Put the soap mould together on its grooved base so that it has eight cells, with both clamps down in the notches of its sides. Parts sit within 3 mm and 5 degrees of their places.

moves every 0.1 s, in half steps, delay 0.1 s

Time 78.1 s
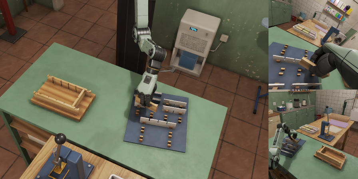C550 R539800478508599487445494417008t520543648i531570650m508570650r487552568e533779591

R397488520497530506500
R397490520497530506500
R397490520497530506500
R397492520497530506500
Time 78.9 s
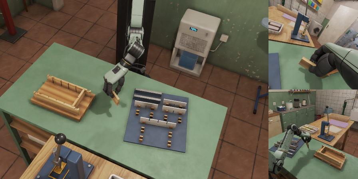C550 R493795487495598482414487450008t520543648i531570650m508570650r487552568e523781594

R395500519499530506500
R395500519499530506500
R397498520499530506500
R397498518499530506500
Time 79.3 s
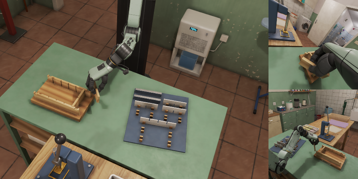C550 R469796492488598483406484471008t520543648i531570650m508570650r487552568e518780592

R397500518499530506500
R395500517499530506500
R397500518501530506500
R397498518501530506500
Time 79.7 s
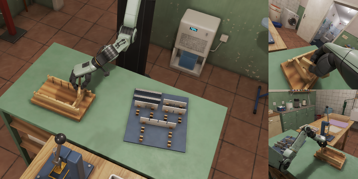C550 R446796496481597486402480493008t520543648i531570650m508570650r487552568e511777587

R397498518501530506500
R397500516501530506500
R397500516501530506500
R401500516501528506500
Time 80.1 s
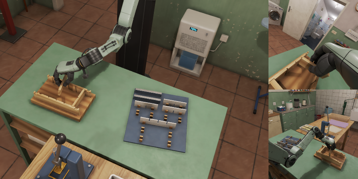C550 R423796500475597492404477516008t520543648i531570650m508570650r487552568e501771580

R409500515501526506500
R432502510501520504500
R457506505500512502500
R479510504500506502500
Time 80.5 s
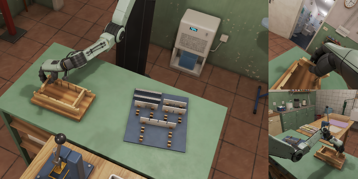C550 R404796504472596499410474534008t520543648i531570650m508570650r487552568e491763573

R494512501
R498508500
R500506500
hold
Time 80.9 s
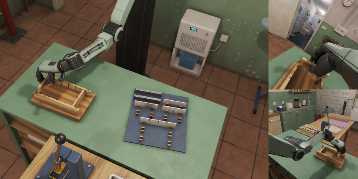C550 R401798505471596499411473536008t520543648i531570650m508570650r487552568e490761572

hold
hold
R504504499500500502500
R508508497501500504500
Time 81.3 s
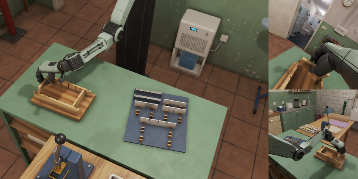C550 R401799505471596499411473536008t520543648i531570650m508570650r487552568e490761572

R508508497
R508506497
R508506499500498500500
R506506501
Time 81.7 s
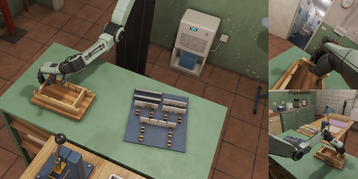C550 R402801504469595500411471536008t520543648i531570650m508570650r487552568e491762572

R502506500500498496500
R498504500499496490500
R490502503494498481500
R485502504491500475500
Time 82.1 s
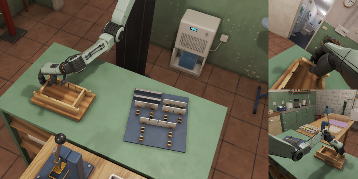C550 R403802504472596499409474534008t520543648i531570650m508570650r487552568e491762572

R483502504491500473500
R487500504491500477500
R492500503494500485500
R498498502497500494500
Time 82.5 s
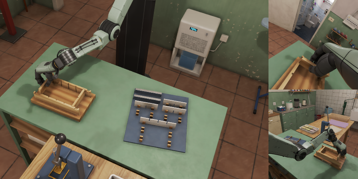C550 R400803505491599493407494535008t520543648i531570650m508570650r487552568e485759572

R500498500
hold
hold
R500512500500500498500
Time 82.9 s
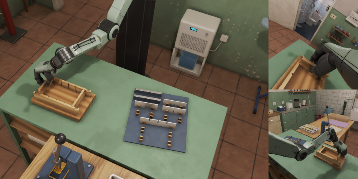C550 R400803505493599491406497535008t520543648i531570650m508570650r487552568e483759573

R500524500498498498500
R500530502
R502532502
R502530500
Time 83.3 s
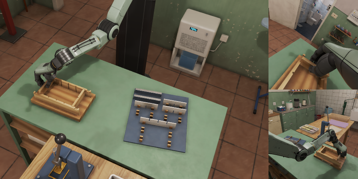C550 R400807505495599490406498534008t520543648i531570650m508570650r487552568e483759573

R500524500
R500516500
R500508500t501506499m500495498
Rt500502499i500499499m500498499
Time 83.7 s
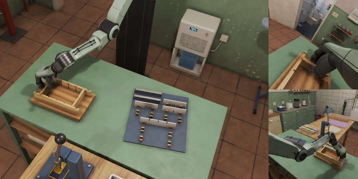C550 R400813505494599490406498534008t520543648i531570650m508570650r487552568e484760574

Rt500499500i500501500m500501500
R502500500
Ri500501500m500501500
Rt500499500i500501500m500501500
Rt500497500i500503500m500503500
R500500500t500494500i500506500m500507499r500499503
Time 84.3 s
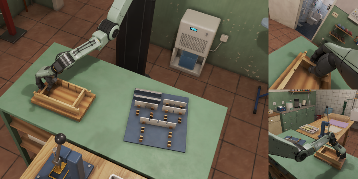C550 R400813505494599490406498534011t520541649i531572650m508571650r487552568e484760574

Ri500505500m500505499r500499506
Ri500502500m500503500r500499506
Rr500499507
Rr500499506
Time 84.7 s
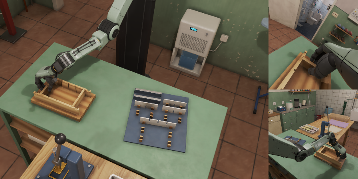C550 R400813505494599490406498534022t520536649i531577650m508577649r487550573e484760574

Rr500498505
Rr500499503
hold
R500498500
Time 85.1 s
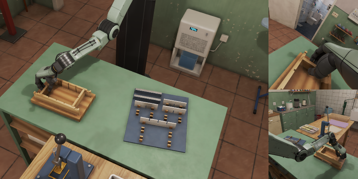C550 R400813505494599490406498534022t520536648i531577650m508577650r487548579e484760574

R500480500
R504460499t500501500m500498500
R525446493500494500500t500504500i500496500m500496500
R550444488500486500500t500503499i499499500m500498499
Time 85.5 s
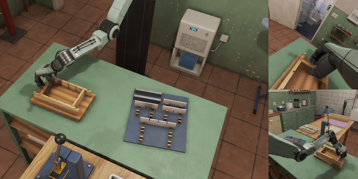C550 R401807505494599490406498534021t520536648i531577650m508576650r487549579e484760574

R575462481500476500500t499500500m500498500
R592484475500470498500t500501500i500498500m500499500
R602496472500468498500t500501500i500499500m500498500
R602500472500468498500t500499500i501500500m500499500
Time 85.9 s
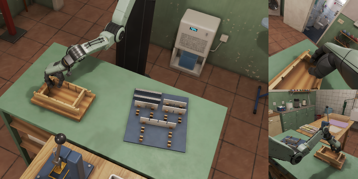C550 R418800500496599489401498515016t520538648i530574650m508574650r487549579e492766577

R602502472500468498500t500499500i500501500
R602502472500468498500t500503500i500499500m500498500r500500499
R602502472500468498500t500500501i500499500m499500500r500500501
R602500472498468498500t500501500i499500500m500499500r500500501
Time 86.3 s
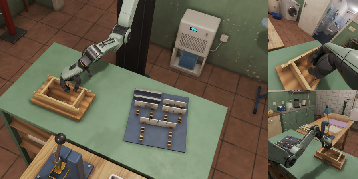C550 R441800494499599489400498491014t520539648i531574650m508572650r487549579e502772581

R602500472498468498500i500499500m500501500r500500501
R602502472500468498500
R600500472500468498500
R602500472498466498500
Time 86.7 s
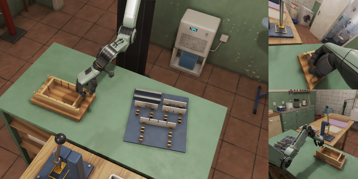C550 R464800487502599489405499467014t520539648i531573650m508573650r487549580e511776584

R600500472498468498500
R600502472500468498500
R600504472500468498500
R602504472498468498500
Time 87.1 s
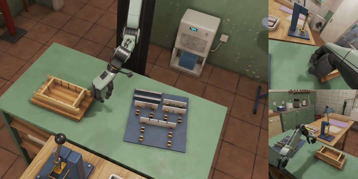C550 R486800481505599490417499445014t520539648i531573650m508573650r487549580e517777586

R602504472498468498500
R600506472500468498500
R600508472500468498500
R600508472498468498500
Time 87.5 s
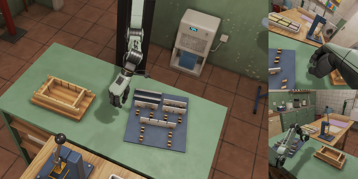C550 R509802475508599492432499426014t520539648i531573650m508573650r487549580e523777585

R600506472498468498500
R600506472500468498500
R600508472500468498500
R600508472500470498500
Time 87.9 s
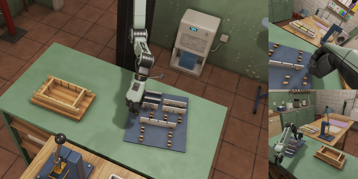C550 R531803469510599494453500412014t520539648i531573650m508573650r487549580e528775582

R600508474500470498500
R598506472498470498500
R586512476498472498500
R569518480498478498500
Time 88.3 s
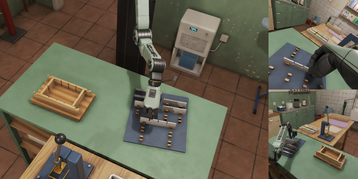C550 R553805462512599497474500403014t520539648i531573650m508573650r487549580e534772577

R542520487500486498500
R521516494
R504512499498498498500
R500508498
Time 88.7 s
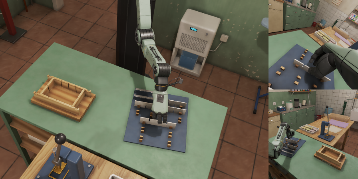C550 R562809460513599498483501401014t520539648i531573650m508573650r487549580e537770574

hold
hold
hold
R498516502
R496530501
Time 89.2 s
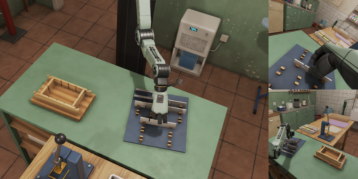C550 R562810460513599498483500401014t520539648i531573650m508573650r487549580e537770574

R496536501
R500534500
R500526500
R500512500
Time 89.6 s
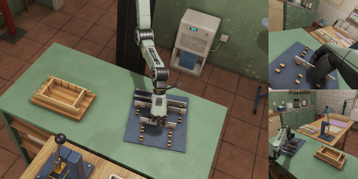C550 R561817460513599498483500401014t520539648i531573650m508573650r487549580e536771576

hold
R500500500
Rt500501500i500499500m500498500
Rt500504500i500496500m500495500
hold
